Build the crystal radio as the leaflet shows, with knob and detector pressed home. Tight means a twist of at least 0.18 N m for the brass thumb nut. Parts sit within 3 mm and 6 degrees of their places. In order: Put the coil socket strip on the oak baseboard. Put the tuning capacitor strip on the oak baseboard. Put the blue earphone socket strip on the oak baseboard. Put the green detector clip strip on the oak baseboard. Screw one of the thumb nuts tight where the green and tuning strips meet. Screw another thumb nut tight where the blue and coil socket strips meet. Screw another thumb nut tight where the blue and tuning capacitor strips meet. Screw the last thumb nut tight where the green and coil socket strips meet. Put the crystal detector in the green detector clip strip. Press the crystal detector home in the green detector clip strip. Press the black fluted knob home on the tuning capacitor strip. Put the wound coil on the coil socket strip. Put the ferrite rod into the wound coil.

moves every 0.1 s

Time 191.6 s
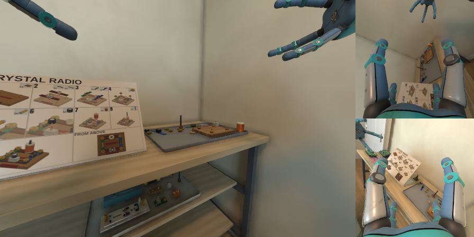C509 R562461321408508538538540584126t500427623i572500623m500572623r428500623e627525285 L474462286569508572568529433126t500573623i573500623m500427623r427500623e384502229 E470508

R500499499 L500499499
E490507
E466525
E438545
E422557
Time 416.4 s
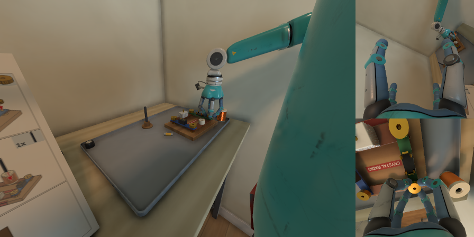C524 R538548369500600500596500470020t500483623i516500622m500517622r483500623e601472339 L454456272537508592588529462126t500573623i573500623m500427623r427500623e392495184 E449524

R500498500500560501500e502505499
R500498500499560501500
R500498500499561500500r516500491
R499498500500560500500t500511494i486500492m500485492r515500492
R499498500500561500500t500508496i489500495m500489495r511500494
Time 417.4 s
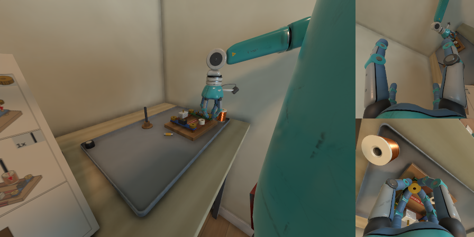C524 R538548369500600500418500443020t500483623i517500622m500517622r483500623e601475339 L454456272537508592588529462126t500573623i573500623m500427623r427500623e393496184 E449524

R500498500500560501500e501505500
R500498500500560500500t500509495i488500494m500488494r512500493
R500499500500543500500t500508496i490500495m500490495r511500495
R500498499500519500500t500509496i489500495m500489495
Rr512500495
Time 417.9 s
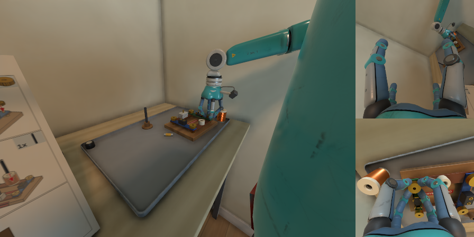C524 R538548369500600500401500512020t500483623i517500622m500517622r482500622e602477339 L454457272537508592588529462126t500573623i573500623m500427623r427500623e393496184 E449524

Ri490500495m500490495
Rr512500494
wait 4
Rt500506498i493500497m500493497r508500497
Rt500501499i498500499m500498499r502500499
Rt500499500i501500500m500501500r499500500
Rt500498500i502500500m500502500r498500500
Rt500497500i503500500m500503500r497500500
hold
hold
Rt500499500i502500500m500502500
R500497500500493500500t500499500r499500500
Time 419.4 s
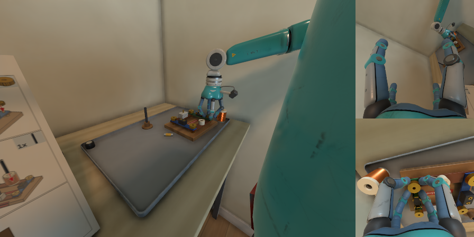C524 R538548369500600500401500511028t500479623i520500623m500521622r479500623e602476339 L454457272537508592588529462126t500573623i573500623m500427623r427500623e393496184 E449524

R500493499500470500500i502500501m500502501
R500491499500450500500
R500494499500441500500
R501497500500440500500
R501499500500439500500
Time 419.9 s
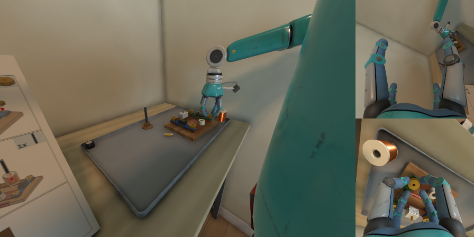C524 R538546369500600500426499433031t500478623i522500623m500523623r478500623e602473339 L454457272537508592588529462126t500573623i573500623m500427623r427500623e393496184 E449524

R501499500501440500500
R500499500501440500500
R500499499501440500500
R500499499500440500500e500502500
R501499499500439499500
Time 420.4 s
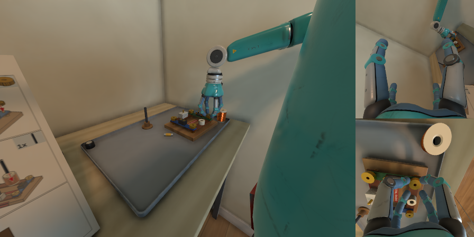C524 R538546369499600499528500404031t500478623i522500623m500523623r478500623e601473339 L454457272537508592588529462126t500573623i573500623m500427623r427500623e393496184 E449524

R501499500501440500500
R500498500501440500500
R500498500501440500500
R501499500501439500500
R501499499500440499500
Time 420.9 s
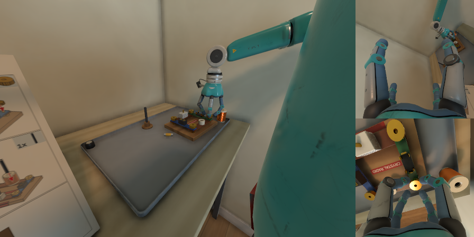C524 R538546369499600500599501483031t500478623i522500623m500523623r478500623e601472339 L454457272537508592588529462126t500573623i573500623m500427623r427500623e393496184 E449524

R500499499500440499500
R500499500500440500500
R501499500501439500500e502503499
R501498500501439500500
R501499499500439500500
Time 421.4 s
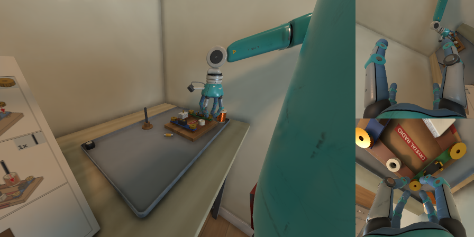C524 R538546369500600500558500581031t500478623i522500623m500523623r478500623e601473339 L454457272537508592588529462126t500573623i573500623m500427623r427500623e393496184 E449524

R500499500500440500500
R500499500501440500500
R500498500501440499500
R501498499500440499500
R501499499500439500500
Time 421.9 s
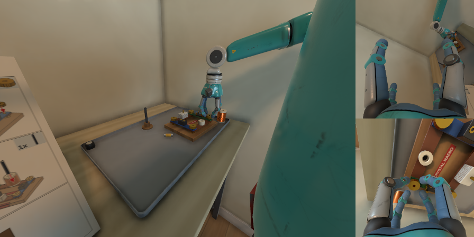C524 R538546369500600500453500588031t500478623i522500623m500523623r478500623e601472339 L454457272537508592588529462126t500573623i573500623m500427623r427500623e393496184 E449524

R501500500500447500500
R500504500501470500500
R500506500
R500503499500498500500
hold
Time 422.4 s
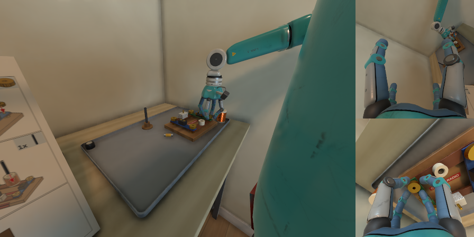C524 R538548369500600500416500554031t500478623i522500623m500522623r478500623e601473339 L454457272537508592588529462126t500573623i573500623m500427623r427500623e393496184 E449524

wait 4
R501500500
hold
hold
Rt500502500i498500500m500499500r501500500
Rt500505500i494500500m500495500r505500500
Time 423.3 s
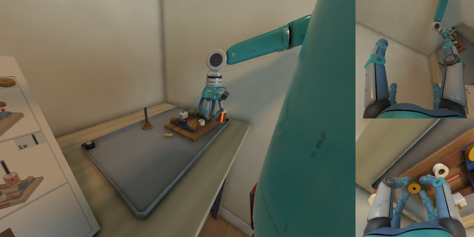C524 R538549369500600500416500554029t500479623i522500624m500521623r478500623e601473339 L454457272537508592588529462126t500573623i573500623m500427623r427500623e393496184 E449524

Rt500505500
Rt500505500i494500500m500495500r505500500
Rt500501499i498500499m500499499r501500499
Rt500504498i493500497m500493497r506500497
R500499500t500508496i489500494m500488494r512500494
Rt500509496i488500494m500487494r513500494
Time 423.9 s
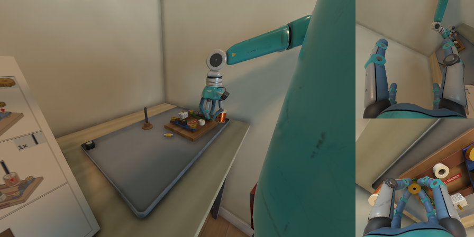C524 R538549369500600500416500554021t500483623i516500623m500517623r482500623e601473339 L454457272537508592588529462126t500573623i573500623m500427623r427500623e393496183 E449524

R500498500500501500500
R500498500500518500500
R500498500500542500500
R500498500500556500500
R500498500500560501500
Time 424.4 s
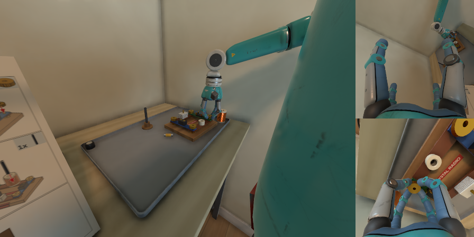C524 R538549369500600500453500588020t500483623i516500623m500517623r482500622e601474339 L454457272537508592588529462126t500573623i573500623m500427623r427500623e393496184 E449524

R501498499500561501500e501505499
R501498499500560500500
R500498499499560500500
R500498499500560500500t500509496i487500494m500487494r513500494
R500498499500561501500t500508496i489500495m500488495r512500495
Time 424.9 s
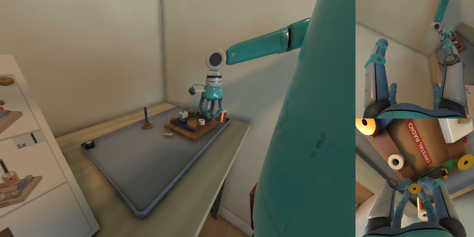C524 R538548369500600500560500580020t500483623i516500623m500517623r482500622e601475339 L454457272537508592588529462126t500573623i573500623m500427623r427500623e393496184 E449524

R500498499500560501500
R500498499500561501500i488500494m500488494
R500498499500560500500t500509495i486500493m500485492r514500493
R500498499499560500500t500511495i485500492m500484491r516500492
R500498499500560501500t500511494i483500491m500483491r517500491
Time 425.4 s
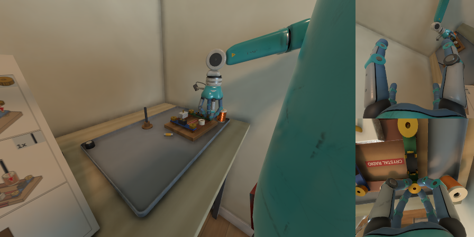C524 R538548369500600499598500482020t500484622i516500623m500517623r483500622e601476339 L454457272537508592588529462126t500573623i573500623m500427623r427500623e393496184 E449524

R500498499500561501500e503505498
R500498499500561500500r516500492
R499498500500560500500
R499498500500560500500
R499498500500560501500
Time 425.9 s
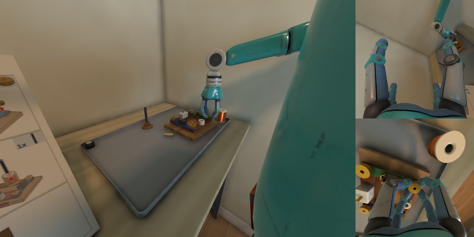C524 R538548369500600500526499404020t500484622i516500623m500517622r483500622e602478339 L454457272537508592588529462126t500573623i573500623m500427623r427500623e393496184 E449524

R499498500500560501500
R499498500500561500500
R499498500500561500500
R499498500500560501500
R500498500500560501500e502507498
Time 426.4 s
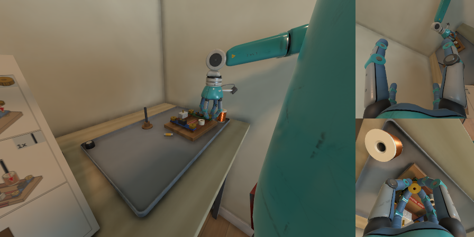C524 R538549369500600499425500434020t500483622i516500623m500517622r483500622e602479338 L454457272537508592588529462126t500573623i573500623m500427623r427500623e393496184 E449524

R500498500500560500500
R500498500500559500500
R500498500500543500500t500509496i487500494m500487494r512500494
R500498500500519500500
Rt500508497i489500495m500489495r511500495
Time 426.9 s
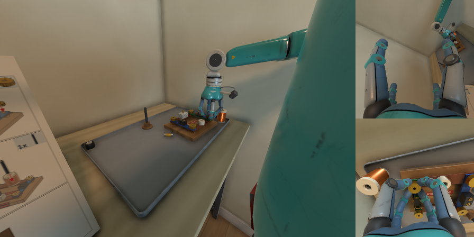C524 R538549369500600499401500511020t500483623i516500623m500517622r483500622e602482338 L454457272537508592588529462126t500573623i573500623m500427623r427500623e393496184 E449524

Rt500508496
Rt500507496i490500495m500490495r510500495
Rt500503498i495500498m500495498r505500498
Rt500499500i501500500m500501500r499500500
Rt500498500i502500500m500502500r498500500
Rt500497500i503500500m500503500r497500500
Rt500497500i503500500m500503500r497500500
Rt500498500r498500500
Ri503500500
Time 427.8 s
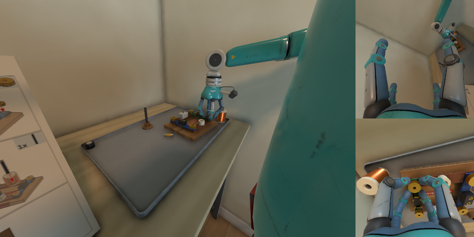C524 R538549369500600500401500511029t500479623i521500623m500521623r479500623e602482338 L454457272537508592588529462126t500573623i573500623m500427623r427500623e393496184 E449524

R501499499500499500500t500499500m500501500r499500500
R500496499500482500500m500501500
R500492500501458500500m500501500
R500493500501445500500
R501496500501441500500
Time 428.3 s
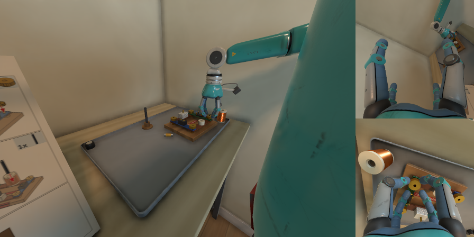C524 R538547369500600500413500451030t500478623i522500623m500522623r478500623e602479338 L454457272537508592588529462126t500573623i573500623m500427623r427500623e393496184 E449524

R501499499500440500500
R501499499500440499500
R500498500501439499500
R500499500501439500500e500500500
R500499500500440500500
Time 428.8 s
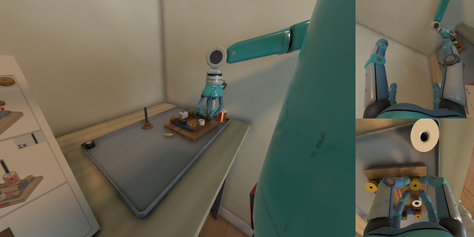C524 R538546369499600500505500400031t500478623i522500623m500522623r478500623e602477338 L454457272537508592588529462126t500573623i573500623m500427623r427500623e393496184 E449524

R501499499500440499500
R501498500501440499500
R500498499501440500500
R500499499500439500500
R501499500500440499500
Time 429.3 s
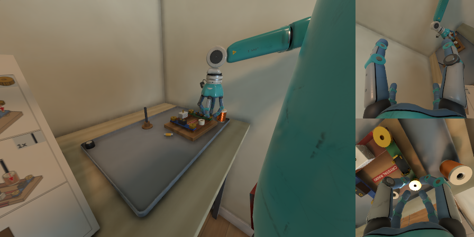C524 R538546369500600500592500461031t500478623i522500623m500522623r478500623e602475339 L454457272537508592588529462126t500573623i573500623m500427623r427500623e393496184 E449524

R501499500500440499500
R500499500500440500500
R500498500501440500500
R501498500501440500500e502502499
R501499499500440499500
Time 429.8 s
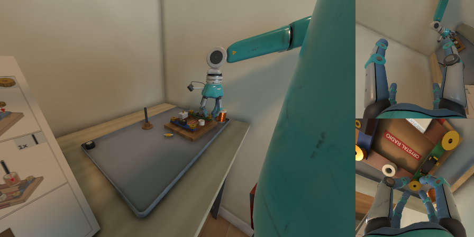C524 R538547369500600500575500566031t500478623i522500623m500522623r478500623e602475339 L454457272537508592588529462126t500573623i573500623m500427623r427500623e393497184 E449524

R501499500500440499500
R500499500500440500500
R500499499500440500500
R501499499500440499500
R501499500501440500500
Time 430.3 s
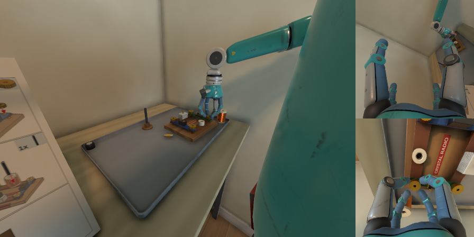C524 R538547369500600500474500597031t500478623i522500623m500522623r478500623e601474339 L454458272537508592588529462126t500573623i573500623m500427623r427500623e393497183 E449524

R500499500501439500500
R500499499500440499500
R500501500500458499500
R501505500500481500500
R500505499
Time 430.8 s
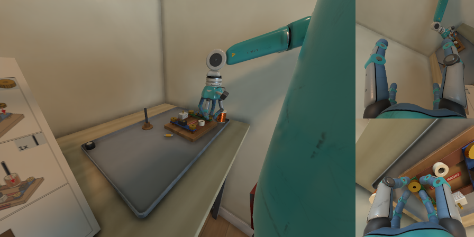C524 R538549369500600500417500555030t500478623i522500623m500522623r478500623e601474339 L454458272537508592588529462126t500573623i573500623m500427623r427500623e393497183 E449524

hold
Rm500502501
hold
Rt500501500i498500500m500501501r501500500
Rt500504500i495500500m500497501r504500500
hold
Rt500504500i495500500m500496500r504500500
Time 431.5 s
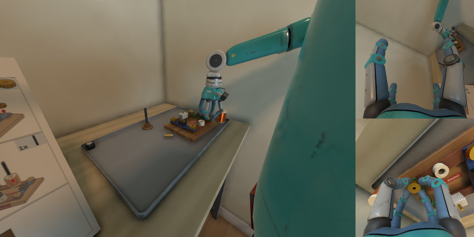C524 R538549369500600500417500555024t500481623i519500623m500519623r481500623e601475339 L454458272537508592588529462126t500573623i573500623m500427623r427500623e393497183 E449524

R501499500t500504500i495500500m500496500r504500500
Rt500502499i496500498m500496498r503500499
Rt500505497i492500495m500491495r508500496
Rt500508496i487500493m500487493r512500494
R500499500500501500500i488500494
R501498500500518500500m500489495
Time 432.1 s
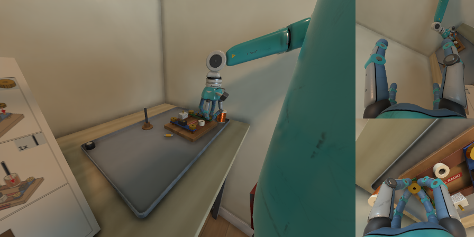C524 R538549369500600500417500556020t500483622i516500622m500517622r482500622e601475339 L454458272537508592588529462126t500573623i573500623m500427623r427500623e393497183 E449524

R501498500500541500500e501505499
R501498500500556500500
R500498500500560501500
R501498500500560501500
R501499499500560501500
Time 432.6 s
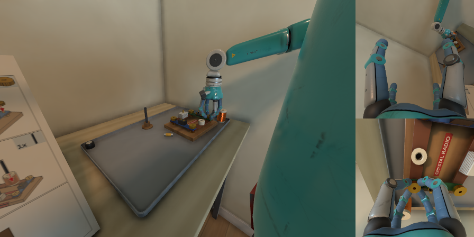C524 R538549369500600500497500600020t500483623i517500622m500517622r483500622e601476339 L454457272537508592588529462126t500573623i573500623m500427623r427500623e393496184 E449524

R500499499499560500500m500488495
R500498499499559500500t500508496r511500494
R500498499500561501500t500507497m500489495r511500495
R500499499500560501500t500508496m500488494e501506499
R500498499500560500500i488500494m500487493r512500494
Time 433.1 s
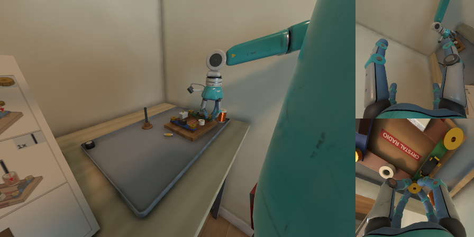C524 R538549369500600500588500547020t500483622i516500622m500517623r483500622e602477339 L454457272537508592588529462126t500573623i573500623m500427623r427500623e393496184 E449524

R500498499500561500500t500509495i486500493m500485492r514500493
R500499499500560501500
R500498499500560501500
R500498499500561500500t500510495i484500492m500484492r515500493
R499498500500560500500m500485492e501509499
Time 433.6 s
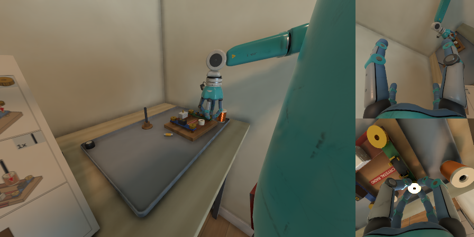C524 R538549369500600500581500441020t500483622i516500622m500516622r483500622e602479339 L454457272537508592588529462126t500573623i573500623m500427623r427500623e393496184 E449524

R499498500500560501500t500507497i489500495m500489495r510500495
R500498500500560501500t500508496i487500494m500488494r511500495
R500498500500560500500t500509496i486500493m500486493r513500494
R499499500500560500500r514500493
R499499500500560501500t500507497i488500495m500489495r511500495
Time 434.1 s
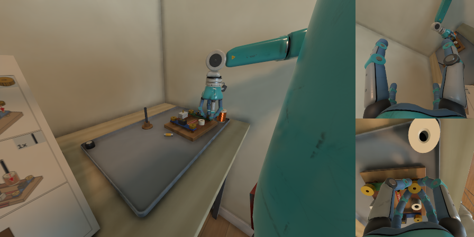C524 R538549369500600500482500402020t500483622i517500622m500516622r483500622e602482338 L454457272537508592588529462126t500573623i573500623m500427623r427500623e393496184 E449524

R500498500500560501500t500509496i486500493m500487494r512500494
R500498500500560500500t500510495i484500492m500485493r514500493
R500499500500560500500
R500499500500560501500t500507496i488500494m500489495r511500495
R500499500500559501500t500509496i486500493m500487494r512500494e500512498
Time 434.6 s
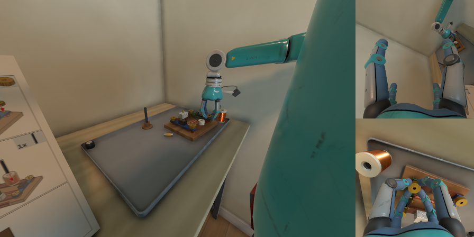C524 R538549369500600500404500472020t500483622i516500623m500516622r483500622e603485338 L454457272537508592588529462126t500573623i573500623m500427623r427500623e393496184 E449524

R500499500500543500500r513500494
R500498500500519500500t500507497i489500495m501490495r510500495
hold
Rm501490495
Ri490500496m501491496r510500496
Rt500503498i495500498m500496498r504500498
Rt500499500i501500500m500501500r499500500
Rt500498500i502500500m500502500r498500500
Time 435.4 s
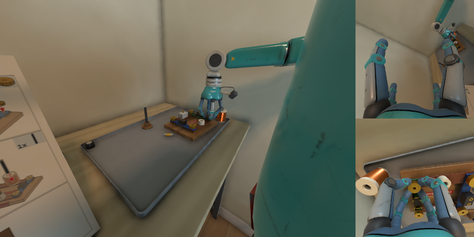C524 R538549369500600500401500511023t500481623i518500623m500518623r481500623e603488337 L454457272537508592588529462126t500573623i573500623m500427623r427500623e393496184 E449524

Rt500497500i503500500m500503500r497500500
hold
Rr499500500
Ri502500500m500502500r499500500
R501499499500499500500i502500500m500502500
R501496499500482500500t500499500i502500500r499500500
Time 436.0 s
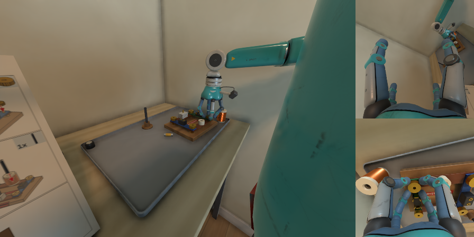C524 R538549369500600500400500507029t500479622i521500623m500521623r479500622e603488337 L454457272537508592588529462126t500573623i573500623m500427623r427500623e393496184 E449524

R500492500500459500500
R500493500500446500500t500499501m500501501r499500501
R500496499500443500500
R501499499500442500500
R501499499500441499500
